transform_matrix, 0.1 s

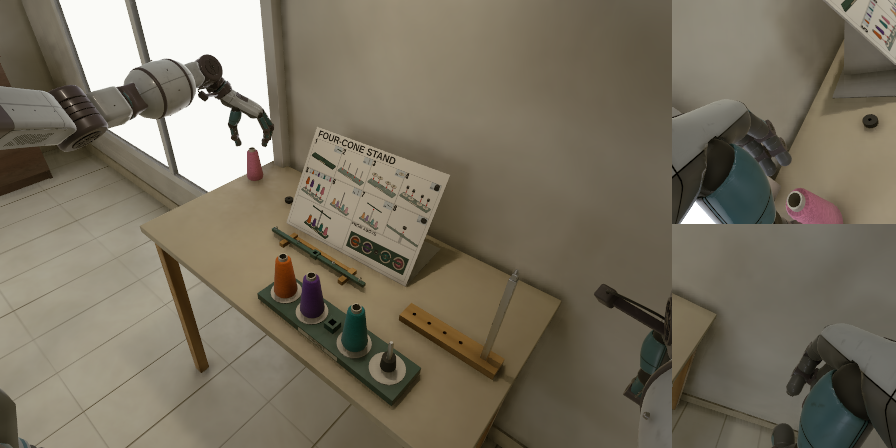R 776 -497 242, -1 -1 -100, 100 0 -1, 20, tips 24 30 133, 25 87 135, 9 54 93. L 765 691 146, 0 0 -100, -86 51 0, 64, tips 21 -15 153, 34 -100 155, 9 -100 155. Base. Camera 204 -492 789, 49 62 -61, 79 -61 1
right matrix: -0.004 1.000 -0.007 0.776 1.000 0.004 -0.006 -0.497 -0.006 -0.007 -1.000 0.242; gripper: 0.020; thumb: 0.024 0.030 0.133; index: 0.025 0.087 0.135; middle: 0.009 0.054 0.093
left matrix: -0.511 -0.860 0.000 0.765 -0.860 0.511 0.003 0.691 -0.003 0.002 -1.000 0.146; gripper: 0.064; thumb: 0.021 -0.015 0.153; index: 0.034 -0.100 0.155; middle: 0.009 -0.100 0.155
base: 0.000 0.000 0.000

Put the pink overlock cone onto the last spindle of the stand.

right gripper: 0.021; thumb: 0.024 0.029 0.133; middle: 0.009 0.054 0.092
left matrix: -0.510 -0.860 0.000 0.765 -0.860 0.510 0.007 0.691 -0.006 0.004 -1.000 0.138; gripper: 0.062; thumb: 0.021 -0.017 0.153; index: 0.034 -0.098 0.155; middle: 0.009 -0.098 0.155
